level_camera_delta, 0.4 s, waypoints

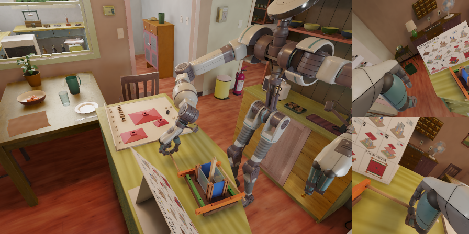R -18 786 795, 2 100 -6, -95 0 -31, 0, tips 24 44 133, 28 67 135, 8 51 79. L 406 475 364, 0 100 0, 77 0 63, 15, tips 21 -33 153, 23 -83 155, 8 -54 93. Base. Camera 822, 1 56 83, 100 -2 0

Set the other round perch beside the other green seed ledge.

R504500490500500500501t500505498i501494497m500500499 L500500500500500500499t500500500i500501500m500500500 B500500500
